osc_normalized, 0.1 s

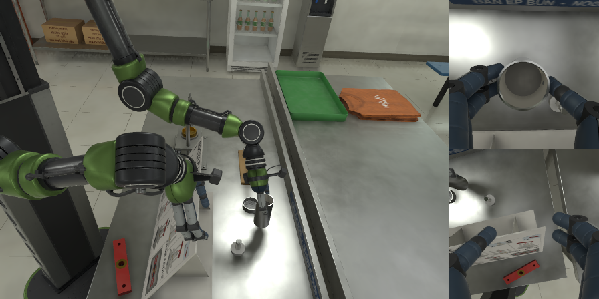R 579 71 341, 30 18 -94, 50 -87 0, 67, tips 0 -43 145, 12 41 147, -12 42 147. L 591 367 127, 24 15 -96, 54 -84 0, 45, tips 0 31 145, 12 -31 146, -12 -31 146. Base. Camera 833 -235 853, -43 64 -63, 80 59 5

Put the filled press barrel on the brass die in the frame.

[0.000, 0.000, 0.000, 0.000, 0.000, 0.000, -0.08, 0.000, 0.000, 0.000, 0.000, 0.000, 0.000, 0.000, 0.000, 0.000, -0.115, 0.068, 0.048, 0.012, -0.006, 0.065, 0.52, 0.000, 0.000, 0.000, 0.000, 0.000, 0.000, 0.000, 0.000, 0.000, 0.000, 0.000, 0.000]
